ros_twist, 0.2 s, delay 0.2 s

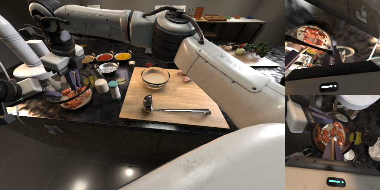R 555 129 116, 16 25 -96, 84 -55 0, 12. L 592 245 63, 61 -16 -78, -2 98 -22, 11. Base. Head -22 47. Camera 143 -30 403, 63 -26 -73, -38 -93 0

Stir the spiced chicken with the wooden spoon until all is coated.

right_twist: {linear: {x: -0.001, y: 0.001, z: -0.003}, angular: {x: 0.00, y: 0.00, z: 0.00}}
right_gripper: {position: 0.010}
left_twist: {linear: {x: 0.000, y: 0.000, z: 0.000}, angular: {x: 0.00, y: 0.00, z: 0.00}}
left_gripper: {position: 0.000}
cmd_vel: {linear: {x: 0.000, y: 0.000}, angular: {z: 0.00}}
head: {pan: 0.00, tilt: 0.00}
